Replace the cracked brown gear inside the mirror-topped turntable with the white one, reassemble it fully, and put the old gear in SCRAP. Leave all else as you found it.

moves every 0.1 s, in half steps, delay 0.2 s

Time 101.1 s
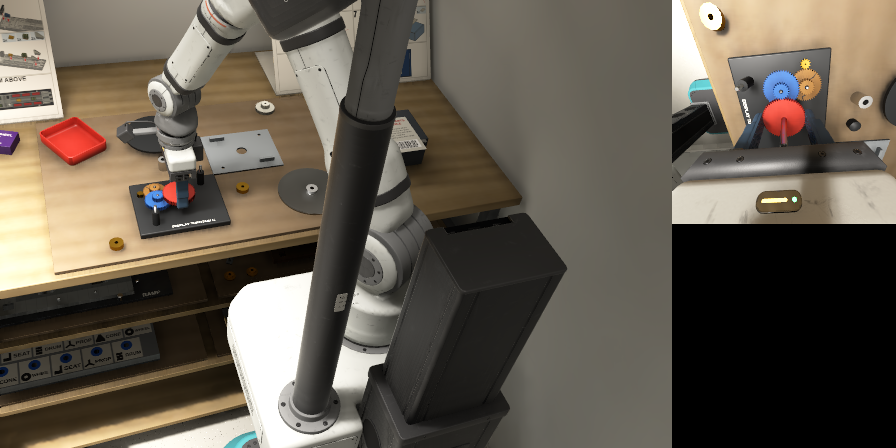C545 R452733497500600500466500594058e495600461

R500500500500500500490
hold
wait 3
R500480500
R500460500
R500444500
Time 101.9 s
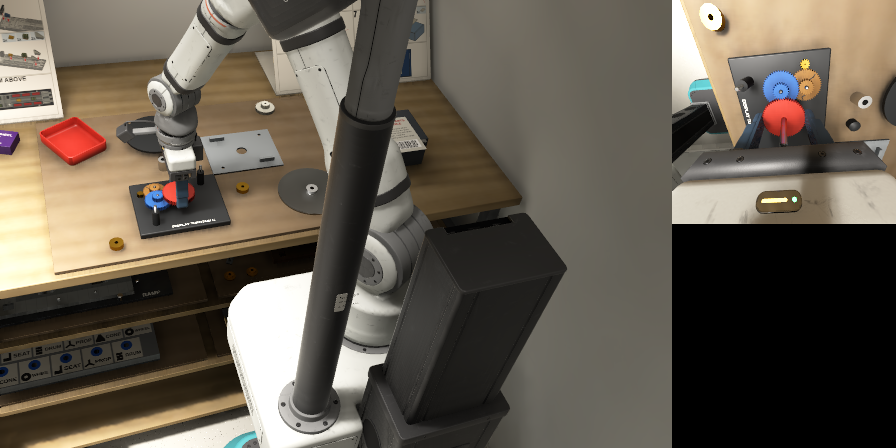C545 R452732497500600500466500594058e496600461

R500438500
R500434500
R504436500
R522450499
R544468500
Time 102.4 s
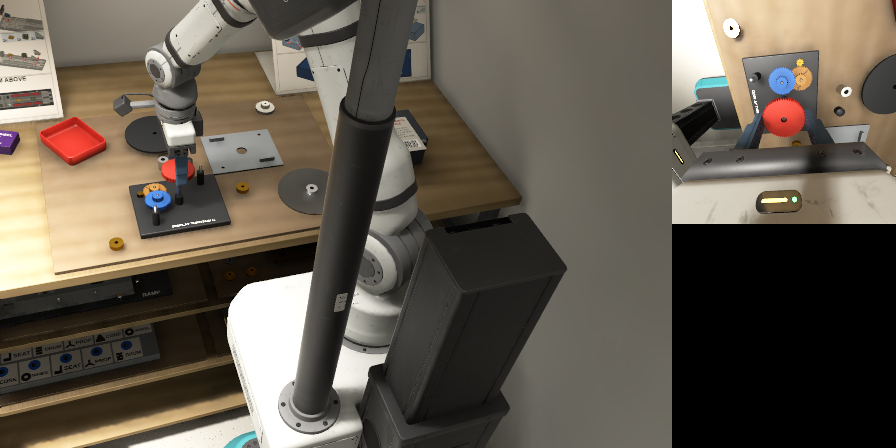C545 R453717497500600500466500594058e503594455

R569492498
R587514497
R594532496500500500500
R591544497
R587554497
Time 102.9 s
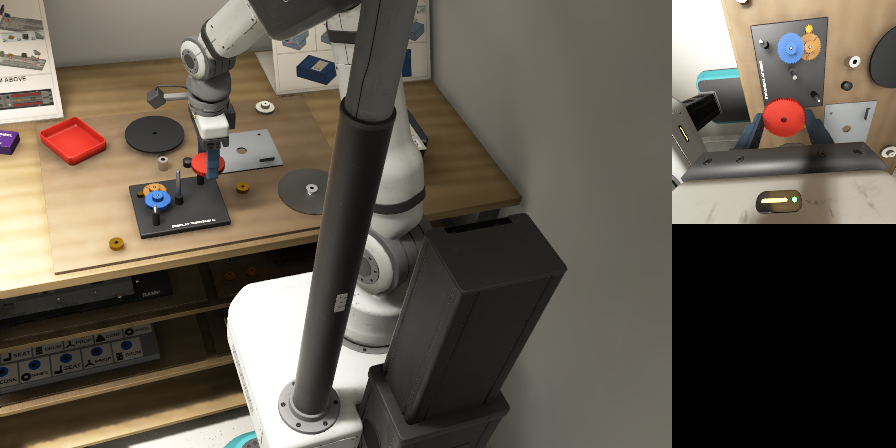C545 R472715496499600500466500594058e516588451

R580562499
R566572499
R553576500
R534568498
R516552498
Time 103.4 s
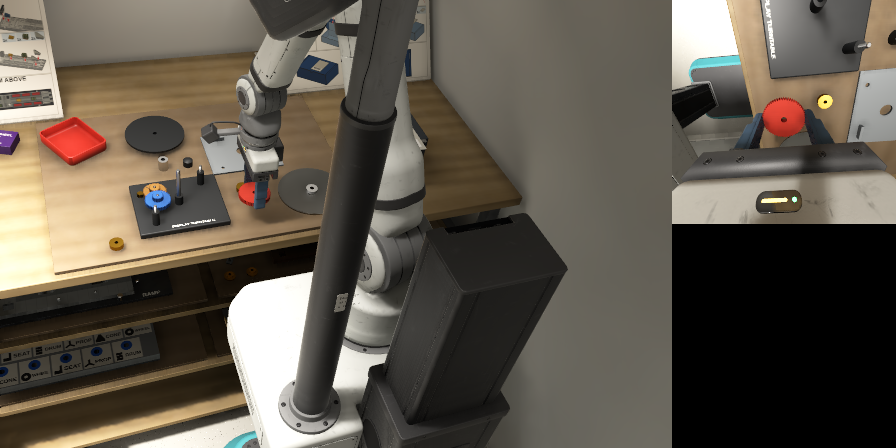C545 R491733496500600500466500594058e515592461

R505536498
R500524500
hold
hold
hold
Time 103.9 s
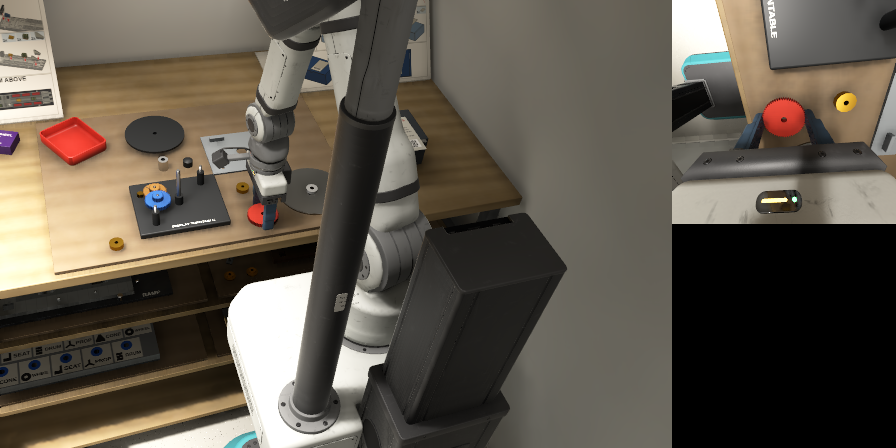C545 R493742496500600500466500594058e511597468

R500500500500500500517
hold
hold
hold
R500500500
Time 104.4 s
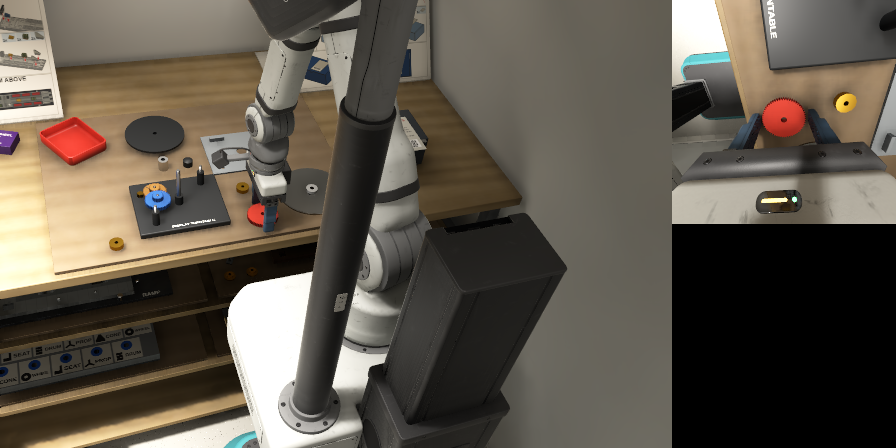C545 R493742496500600500466500594075e511597468

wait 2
R498480499500500500497
R494458499500500500485
R474440499
R450434499500500500485
R425440497
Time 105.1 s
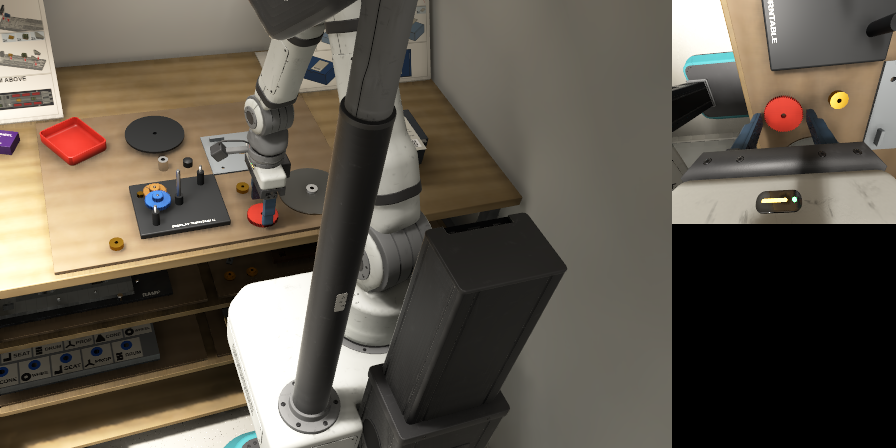C545 R492736495500600500466500594060e513594465

R410450495500500500488
R401462495
R399472496500500500496
R397482495
R397490495
